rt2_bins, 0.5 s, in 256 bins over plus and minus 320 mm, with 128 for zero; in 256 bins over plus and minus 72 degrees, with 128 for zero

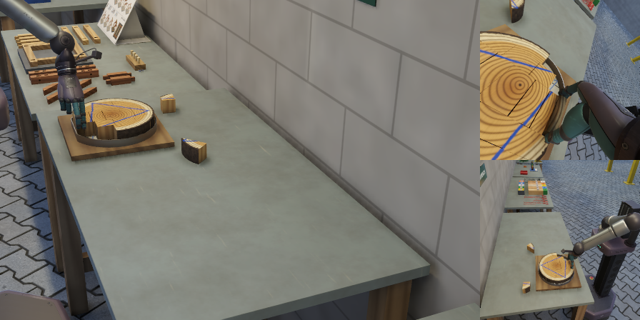R 383 100 78, 2 14 -99, -14 -98 -14, 86, tips 15 -4 125, 24 99 127, 6 97 125, -10 43 56, -22 42 51. Base. Camera -149 -1881 892, 44 78 -44, 87 -49 1

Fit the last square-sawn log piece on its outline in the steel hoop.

0 129 131 129 129 128 128 30 128 128 128 128 128 128 128 129 128 128 127 129 128 128 128 128 128 128
